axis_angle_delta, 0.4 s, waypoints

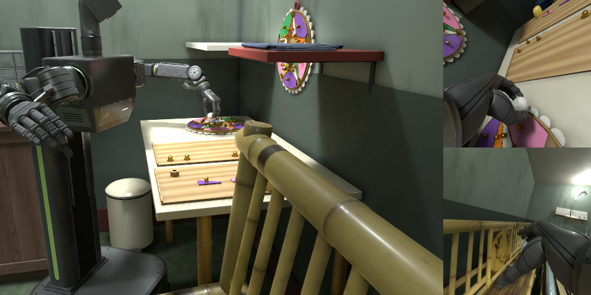R 389 -576 259, 72 1 -69, 53 -65 54, 81, tips 13 -10 103, 18 89 104, 3 90 105, -11 90 102, -24 88 86. L 299 482 93, 0 -1 -100, -93 36 -1, 24, tips 13 -19 104, 20 -55 106, 5 -55 105, -9 -35 47, -18 -35 43. Base. Camera 815 -1084 437, -27 92 -29, 96 29 1

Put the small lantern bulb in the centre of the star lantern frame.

right position: 0.0 0.0 0.0; rotation: -0.03 0.91 -0.41 0.1; index: 0.0 0.0 0.0; middle: 0.0 0.0 0.0; ring: 0.0 0.0 0.0
left position: -1.5 13.8 0.0; rotation: 0.02 0.01 1.00 30.9; gripper: 0.9; thumb: 0.1 -1.3 -0.3; index: -0.1 0.7 -0.2; middle: 0.0 0.6 -0.2; ring: 0.0 0.0 0.0; little: 0.1 0.1 0.1
base: 0.0 0.0 0.0
